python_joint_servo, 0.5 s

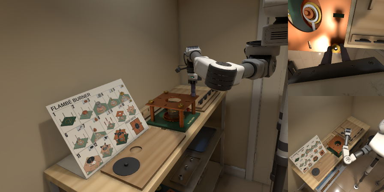R joints -80 93 77 139 78 96 102, 545 55 137, 0 0 -100, 30 -95 0, 26. Torso joints 668. Base. Camera 177 1033 482, 56 -77 -31, -82 -56 -10
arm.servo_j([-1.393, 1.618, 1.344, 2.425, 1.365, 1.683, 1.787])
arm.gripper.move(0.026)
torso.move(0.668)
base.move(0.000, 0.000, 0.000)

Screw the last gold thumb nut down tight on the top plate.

arm.servo_j([-1.373, 1.554, 1.319, 2.417, 1.390, 1.753, 2.818])
arm.gripper.move(0.041)
